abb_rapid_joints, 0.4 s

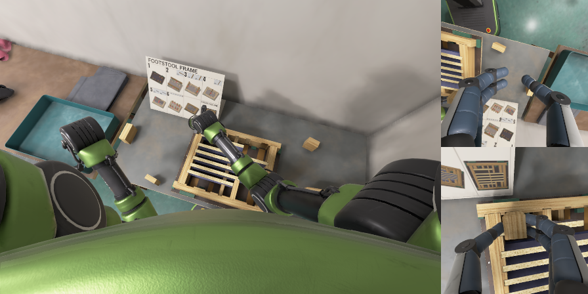R joints -38 11 79 5 -54 135, 523 66 924, 30 -25 -92, -30 -94 16, 30, tips 0 -23 144, 12 24 147, -12 24 146. L joints 31 -14 140 -30 -97 -141, 304 419 1114, 0 0 -100, 15 99 0, 22, tips 0 21 146, 12 -18 146, -12 -19 147. Torso joints 799. Base. Head 0 69. Camera 88 1 1778, 36 0 -93, 0 -100 0
T_ROB_R: MoveAbsJ [-37.9,10.5,79.5,4.8,-53.9,134.6], vmax, fine, tool0;
T_ROB_R: g_MoveTo 29.8;
T_ROB_R: Set_thumb [0.0,-23.0,144.4];
T_ROB_R: Set_index [11.5,23.9,146.5];
T_ROB_R: Set_middle [-11.5,24.0,146.3];
T_ROB_L: MoveAbsJ [31.1,-13.6,139.6,-29.8,-96.8,-141.3], vmax, fine, tool0;
T_ROB_L: g_MoveTo 22.0;
T_ROB_L: Set_thumb [0.0,20.6,145.8];
T_ROB_L: Set_index [11.5,-18.3,146.2];
T_ROB_L: Set_middle [-11.5,-18.8,147.0];
Set_torso [798.7];
Set_base [0.0,0.0,0.0];
Set_head [-0.1,68.8];

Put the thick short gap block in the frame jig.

T_ROB_R: MoveAbsJ [-36.1,12.0,77.9,9.1,-55.1,132.5], vmax, fine, tool0;
T_ROB_R: g_MoveTo 14.9;
T_ROB_R: Set_thumb [0.0,-0.8,136.3];
T_ROB_R: Set_index [11.5,3.1,139.5];
T_ROB_R: Set_middle [-11.5,4.2,139.4];
T_ROB_L: g_MoveTo 21.5;
T_ROB_L: Set_thumb [0.0,20.5,145.8];
T_ROB_L: Set_index [11.5,-18.4,146.1];
T_ROB_L: Set_middle [-11.5,-18.7,147.0];
Set_base [0.1,0.0,0.0];
